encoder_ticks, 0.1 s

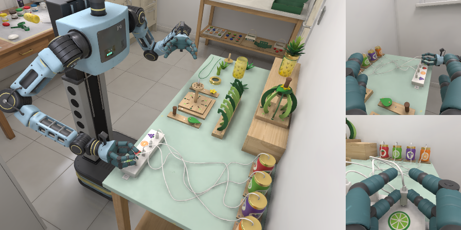R joints -45 40 11 115 -148 -21 -87, 441 -352 73, 98 19 4, 18 -98 6, 15, tips 19 -16 131, 19 15 131, -19 12 130, -19 -10 130. L joints 2 27 8 138 -87 65 -126, 407 95 299, 38 -92 -7, -92 -38 -6, 112, tips 19 66 131, 19 -66 131, -19 -66 131, -19 66 131. Torso joints 681. Base. Camera 783 -818 794, -29 69 -66, 89 44 7
1536,2505,2173,3355,359,1806,1056,15,19,-16,131,19,15,131,-19,12,130,-19,-10,130,2074,2360,2139,3617,1057,2783,611,112,19,66,131,19,-66,131,-19,-66,131,-19,66,131,681,0,0,2048

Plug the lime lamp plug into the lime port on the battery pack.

1555,2514,2142,3323,376,1786,1038,15,19,-16,131,19,16,131,-19,-36,81,-19,36,81,2076,2360,2136,3615,1056,2783,611,112,19,66,131,19,-66,131,-19,-66,131,-19,66,131,681,0,0,2048
